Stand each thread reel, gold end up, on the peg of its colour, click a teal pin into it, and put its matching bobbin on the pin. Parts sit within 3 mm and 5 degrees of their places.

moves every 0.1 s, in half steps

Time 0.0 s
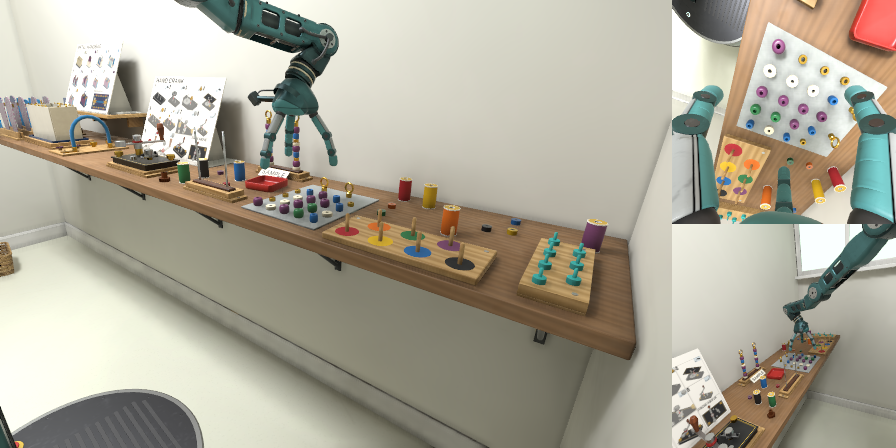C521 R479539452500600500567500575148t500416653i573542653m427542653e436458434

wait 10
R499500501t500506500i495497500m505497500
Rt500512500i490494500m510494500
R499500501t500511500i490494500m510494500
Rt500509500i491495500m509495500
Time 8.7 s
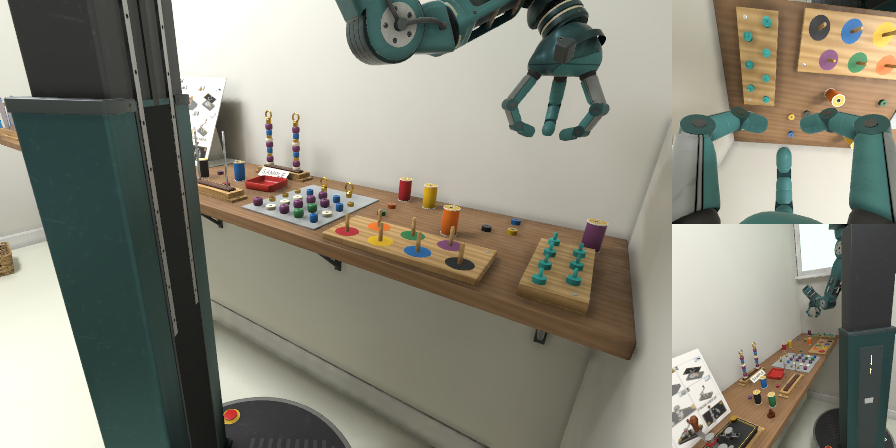C521 R587518400500600500450500587042t500471637i525514636m475515636e516482395

B540500506
B531500504
B522500503
B512500501
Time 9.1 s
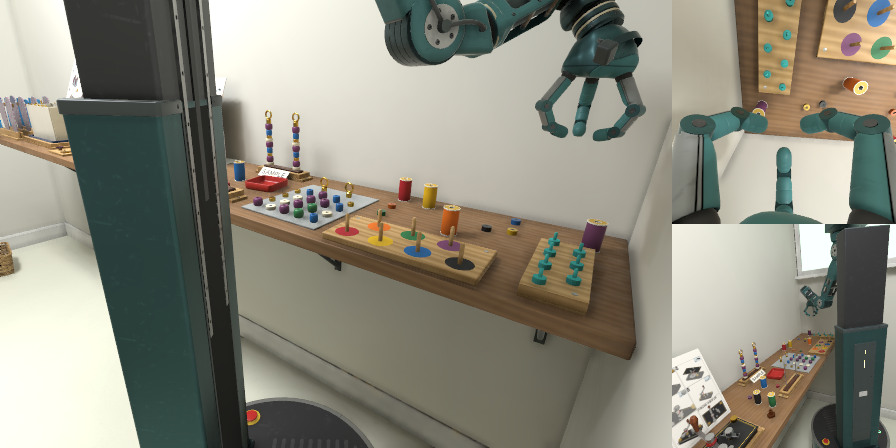C521 R599518401500600500449500586042t500471637i525514636m475515636e530482396

hold
hold
hold
hold
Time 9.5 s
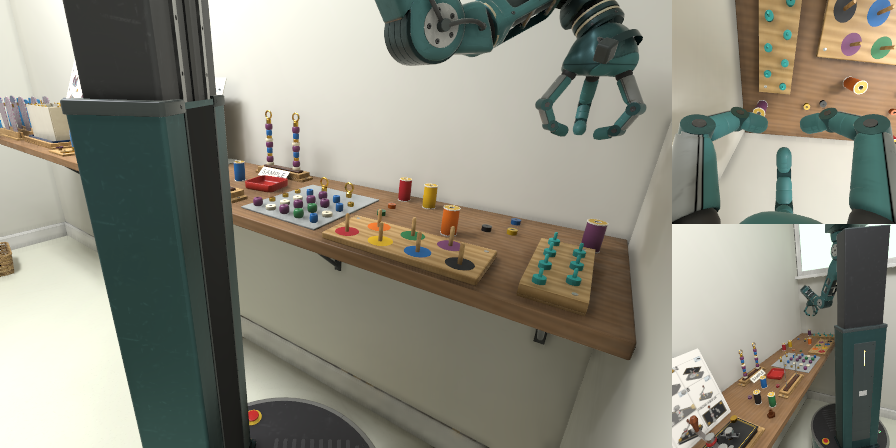C521 R598518401500600500449500586042t500471637i525514636m475515636e531482396

hold
hold
R502500500
hold
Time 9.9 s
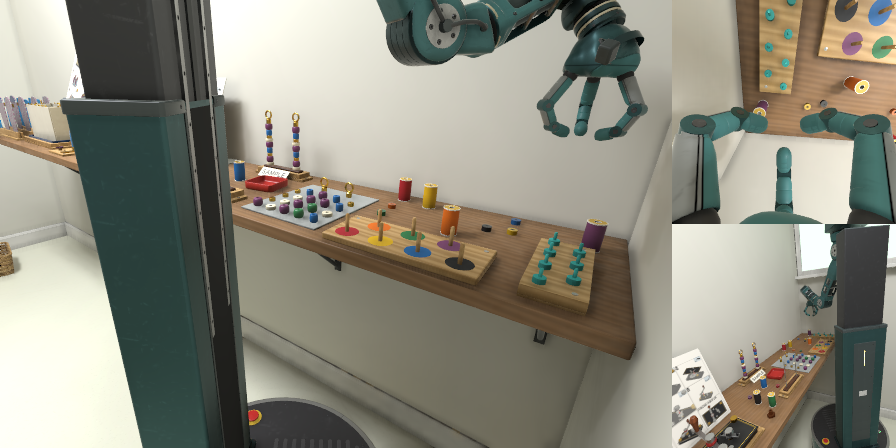C521 R599518401500600500449500586042t500471637i525514636m475515636e531482396

hold
hold
hold
R502508500e500508500
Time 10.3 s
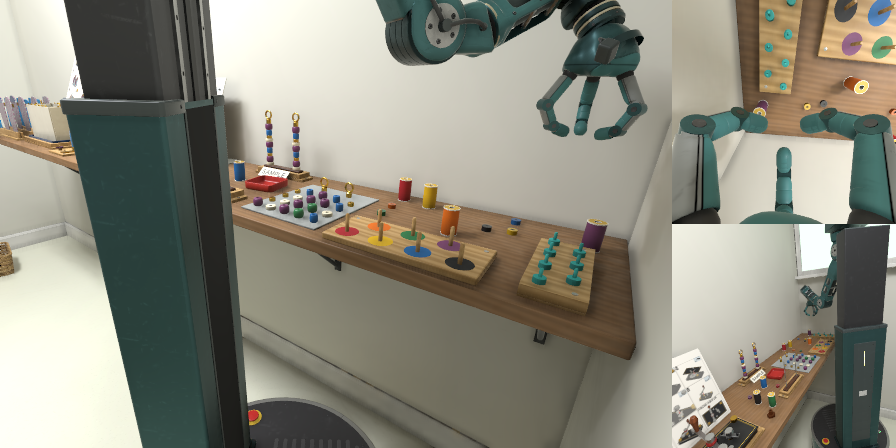C521 R599518401500600500449500586042t500471637i525514636m475515636e531482396

R500522500e500522500
R498536500e500536500
R500548500e498544500
R500554500e498546498
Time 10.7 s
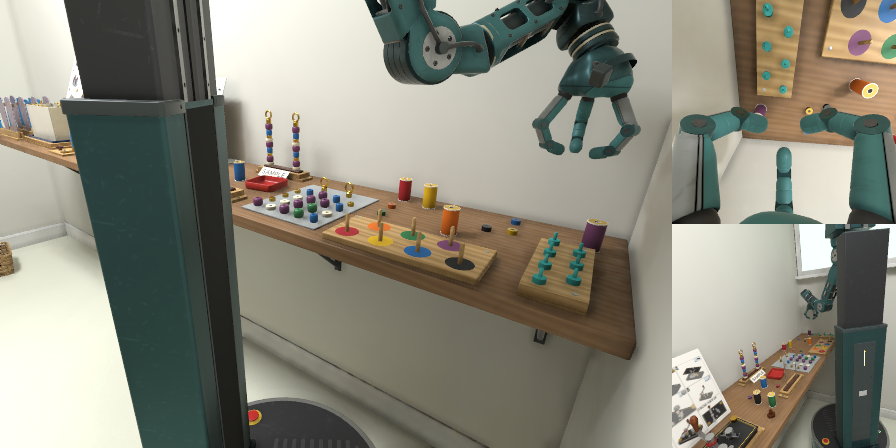C521 R599525401500600500449500586042t500471637i525514636m475515636e531488396

R500550500e498544500
R500542500e500542500
R500542500e500542500
R500542500e500542500
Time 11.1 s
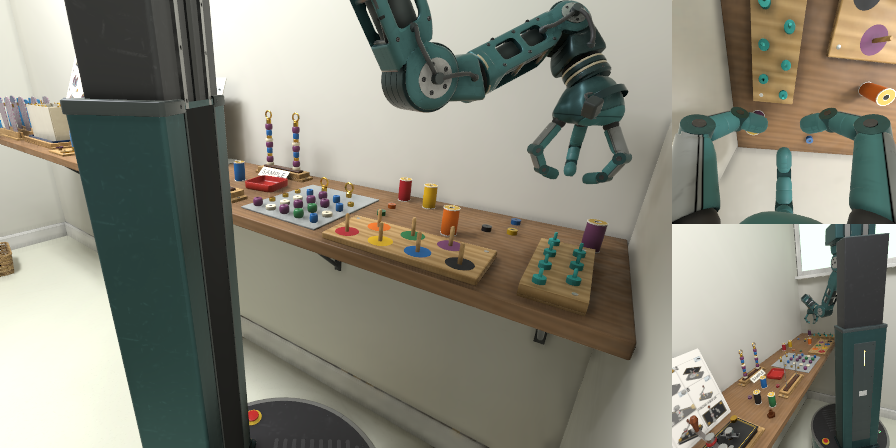C521 R599537401500600500449500586042t500471637i525514636m475515636e530498395

R500540500e500542500
R500534500e502540500
R500520500e504532502
hold
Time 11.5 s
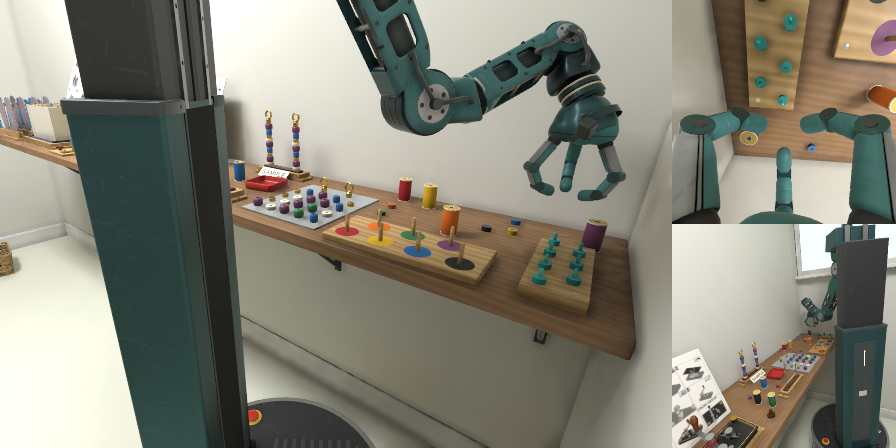C521 R599542401500600500449500586042t500471637i525514636m475515636e531506396

hold
hold
hold
hold
E507497
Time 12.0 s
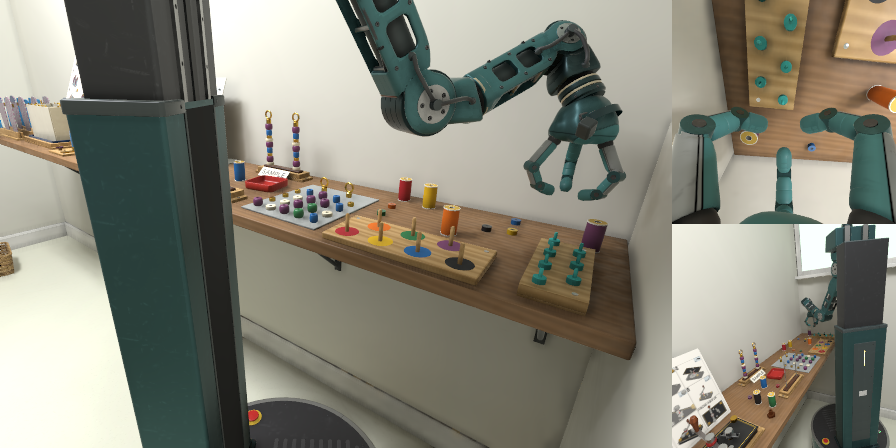C521 R599542401500600500449500586042t500471637i525514636m475515636e531506396

E529489
E561476
E593464
E614456
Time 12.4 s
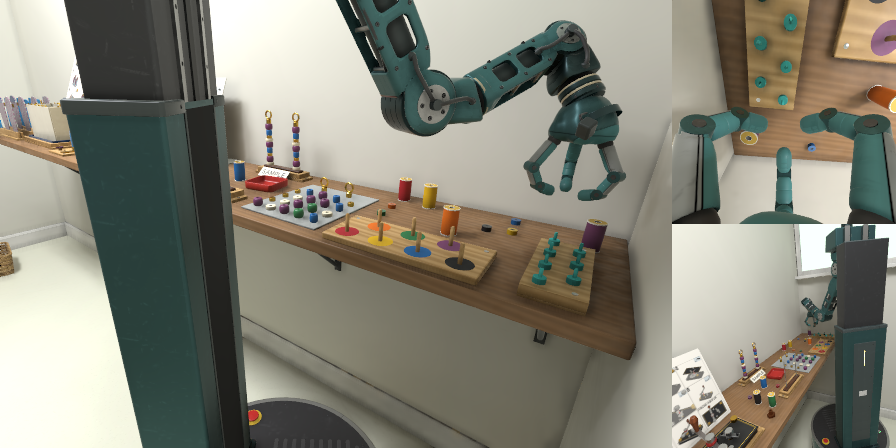C521 R599542401500600500449500586042t500471637i525514636m475515636e531506396

E617455
E601461
E569473
hold
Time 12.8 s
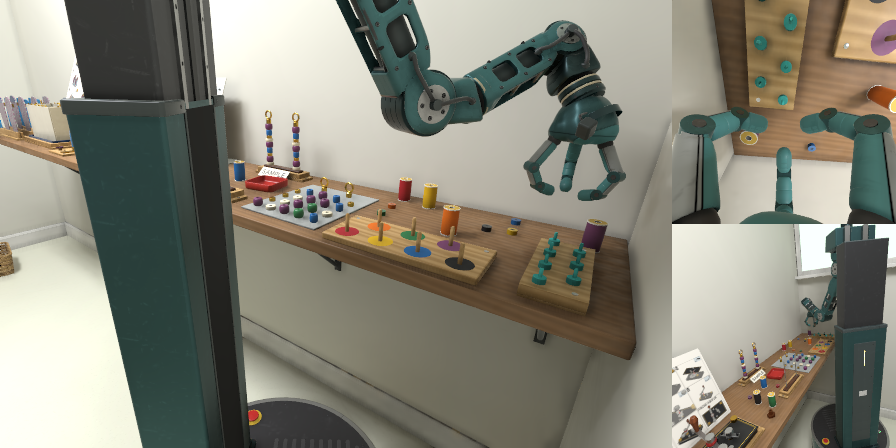C521 R599542401500600500449500586042t500471637i525514636m475515636e531506396

hold
hold
hold
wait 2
R503490500500504500500t500499500i501501500
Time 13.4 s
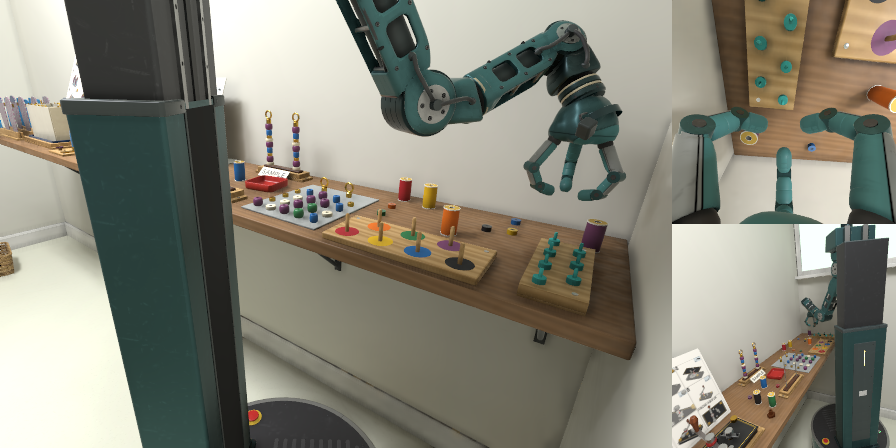C521 R599542401500600500449500586042t500471637i525514636m475515636e531506396

R509480501501508498500t500496501i504502501m497502501
R525478506501516496500
R543488509501522496500t500497500
R560498513502528494500
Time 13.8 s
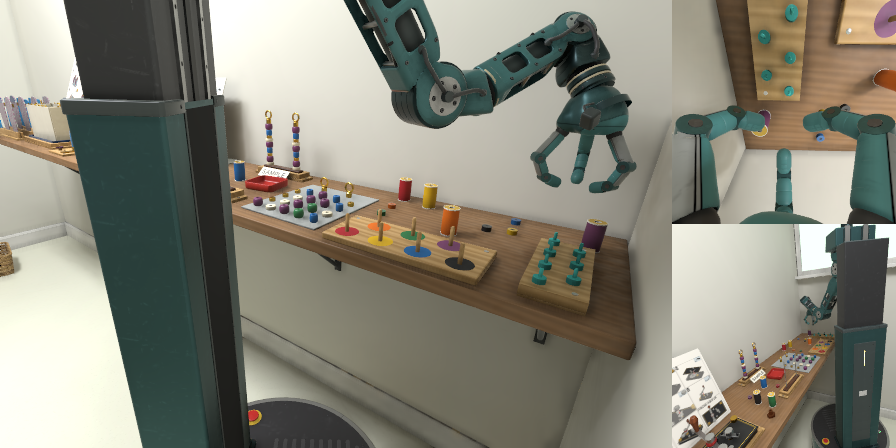C521 R604539402502600500459501591048t500467638i528516637m472516637e536502397

R567510513503532492500
R565524512503534492500
R556536511503532492500
R534542507503526492500
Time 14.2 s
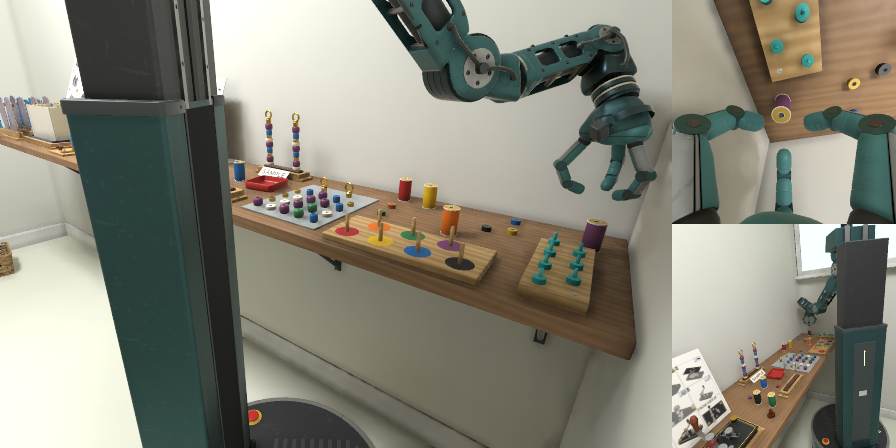C521 R618543405507600501482500598049t500467637i528516637m472516637e548493401

R515544503502520494500
R504538501502512497500
R502528501
R500516500
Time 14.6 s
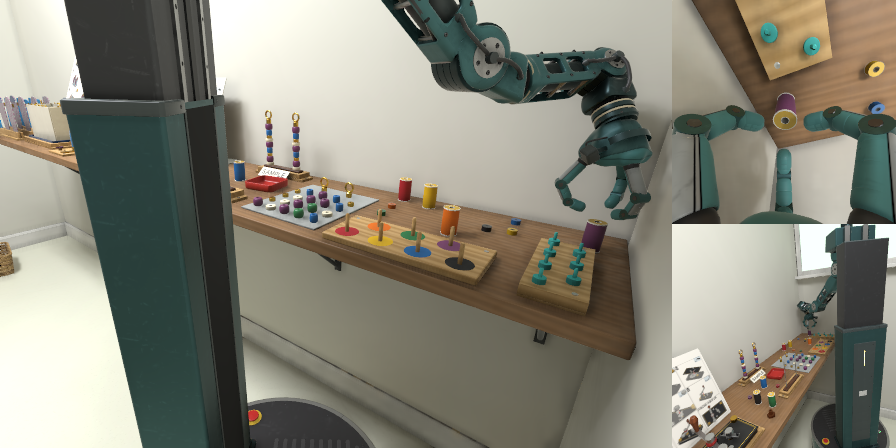C521 R620551405510599502492499600049t500467637i528516637m472516637e550490401

hold
hold
hold
R497510500t500505499i496497499m504498499
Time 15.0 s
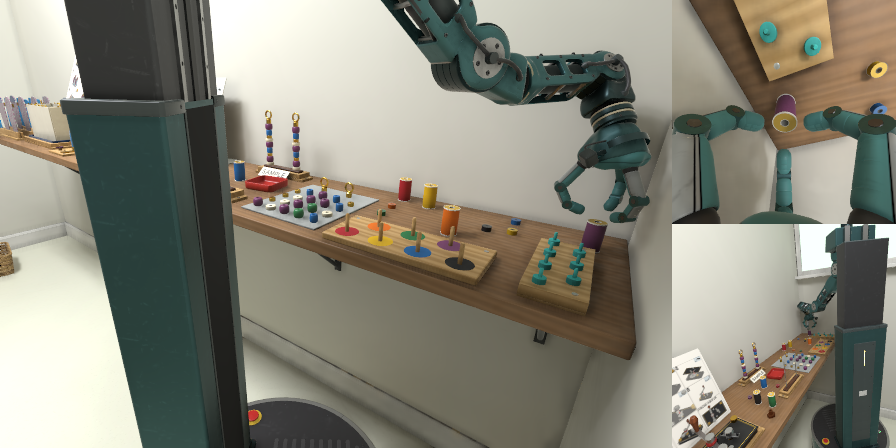C521 R620552405510599502492499600049t500467637i528516637m472516637e550490401

R497522500498500499500
R498528499
R500526500t500503500i495497500m505497500
R500520500t500506500
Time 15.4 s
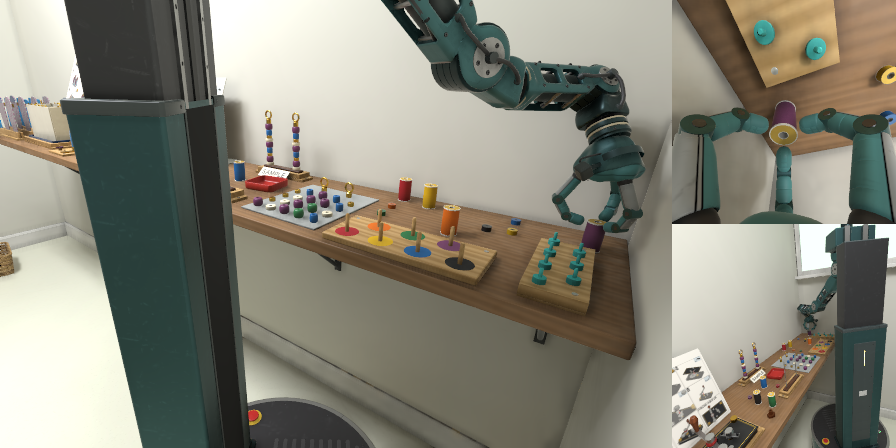C521 R619558405510599501492500600038t500473636i523513636m477513637e550490401

R500512500i496498500m504497500
R500506500i496497500m505497500
Rt500502500i496497500
R500500500t500498500i496497500m501500500
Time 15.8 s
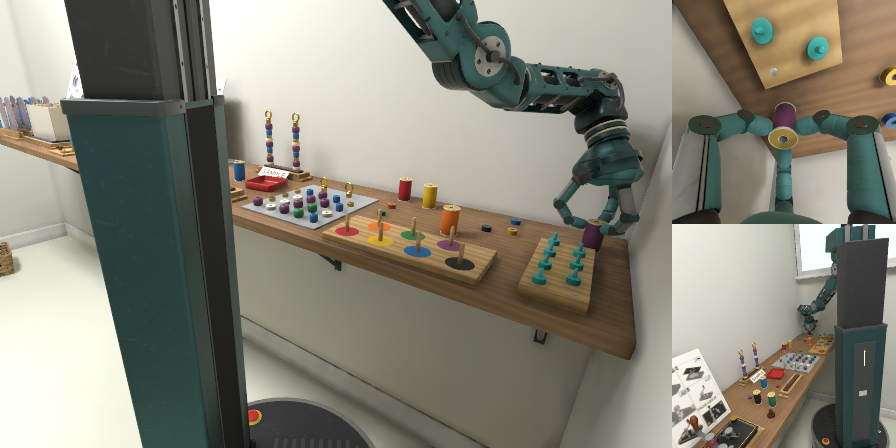C521 R619559405511599501492500600029t500477636i519511637m480511637e550490401

R500498500t500500499i498499498m503498498
R500484500500498500500t500504497i494496495m508495495
R498466499500496500500t500507496i491495493m511494493
R488446499500488500500
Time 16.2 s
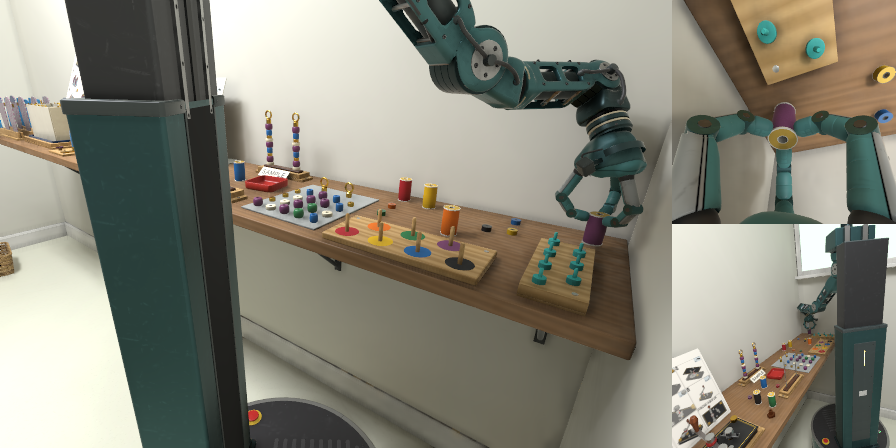C521 R619554405511599501489500599026t500478635i518510636m482510636e549491401

R474434499499482502500
R447436494498476503500i490494494
R423444492498472503500t500507497i488493493m511494493
R404462490498470503500t500508496i487492491m513493492
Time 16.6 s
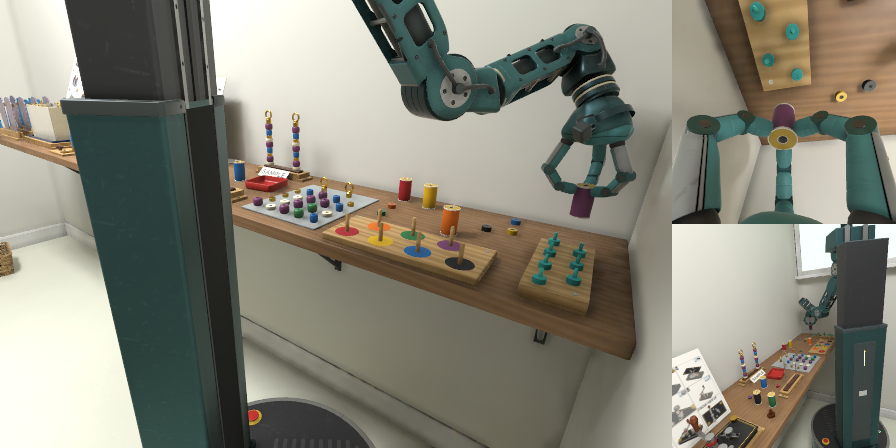C521 R607541404509600502471501596026t500478635i518510636m482510635e539501399

R394476491498468503500
R388488489498468503500
R387496490499468504500
R387500490499468504500
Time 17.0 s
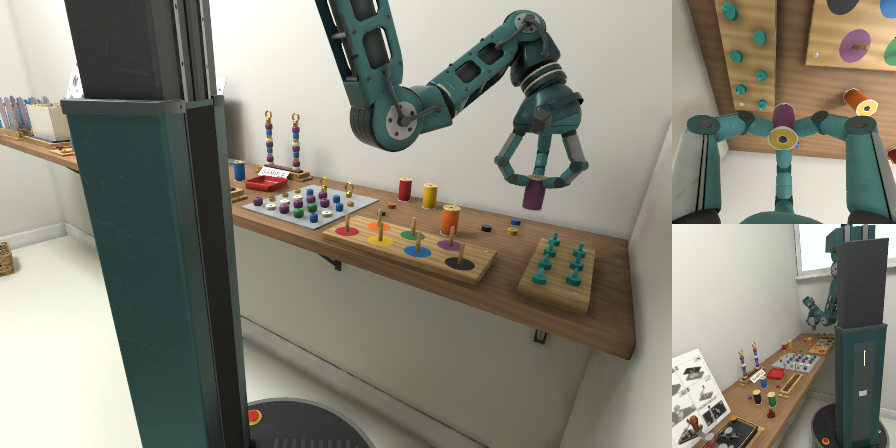C521 R586539402508600503452501588026t500478635i518510636m482510635e519512393

R388502489499468504500
R389502490499468504500
R394502491499470502500
R410508492499474502500
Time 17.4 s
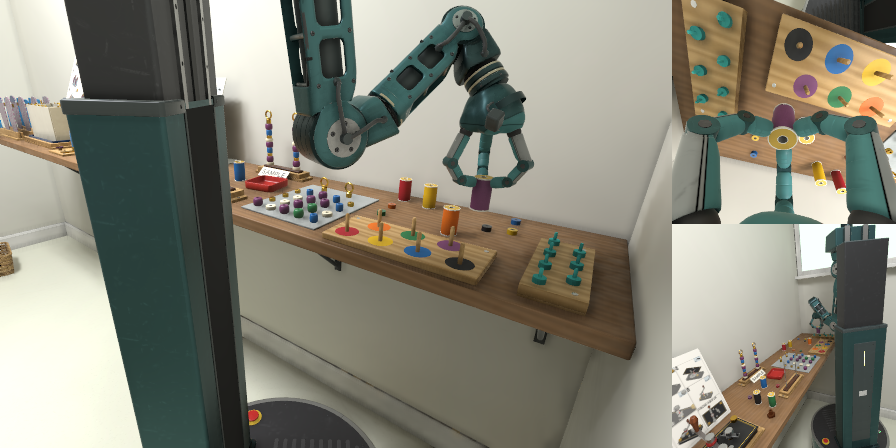C521 R560539400506600503432501573026t500478635i518510636m482510635e498517386

R429516493500478503500
R456524496500486503500t500507497i489493492m511494494
R482526497500494503500t500505498i491495494m509496496
R497520500m509496496
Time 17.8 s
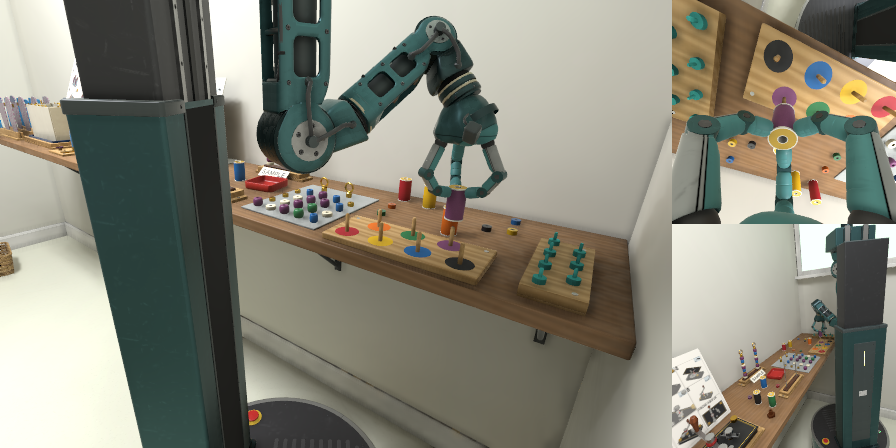C521 R552544399504600504426500567026t500478635i518510636m482510636e487517379

Rm509496496
Rt500505497m509496495
R500500500
hold
hold
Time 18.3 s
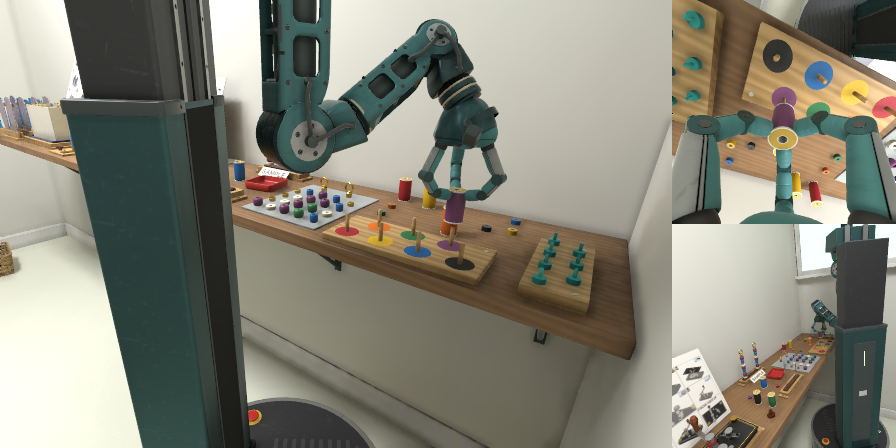C521 R552544399504600504426500567026t500478635i518510636m482510636e487517379

R501508498
R502514497
R501518498
R500520500
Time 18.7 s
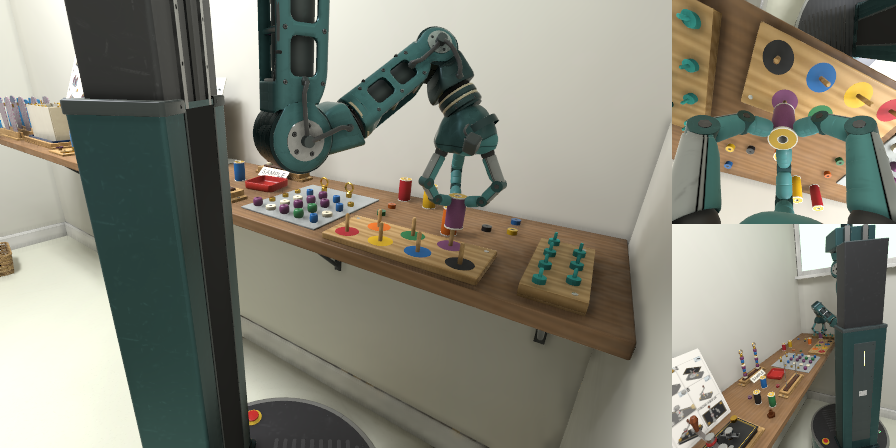C521 R552547399503600504426500567026t500478635i518510636m482510636e486517379

R500522500
R500524500
R500524500
R498524499m509496495
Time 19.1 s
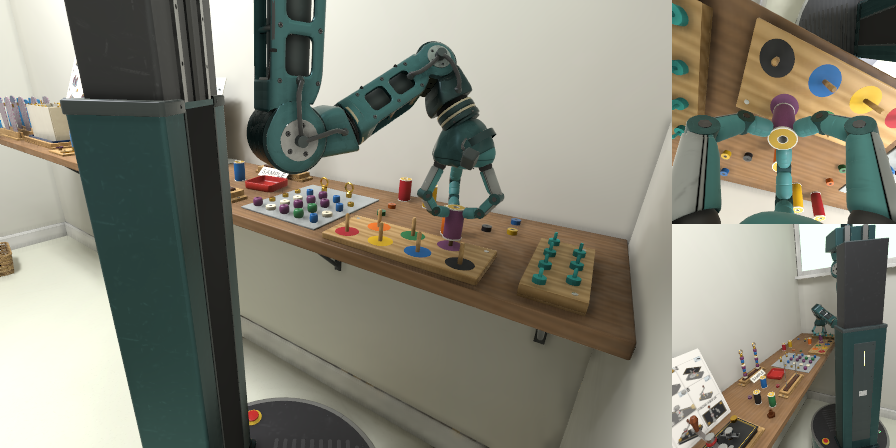C521 R552552399503600504426500567026t500478635i518510636m482510636e484517377

R500524500m509496495
R500520500m509496495
R500510500m509496495
Rm509496495
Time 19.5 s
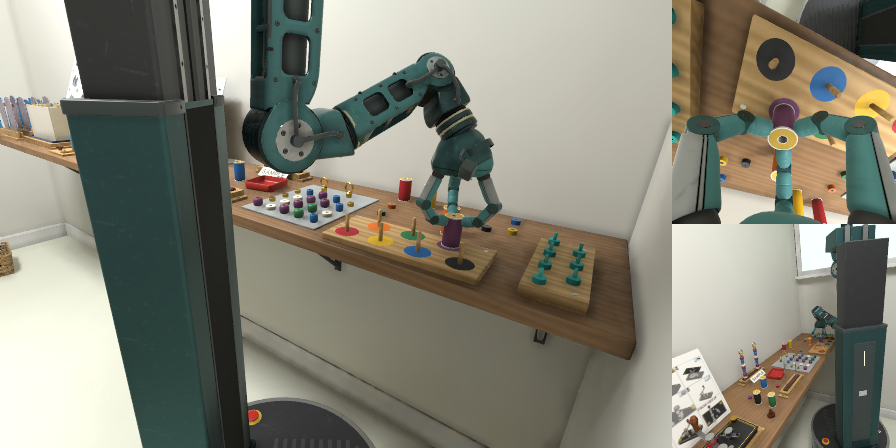C521 R552556399503600504426500567026t500478635i518510636m482510636e482517377

Ri490494493m510496495
Ri491495494m509497496
R500502500500498500500t500504498i493496495m507497497
R500500500t500501499i497498498m503499499
Rt500499500i501500500m499500500
R502498501t500499500
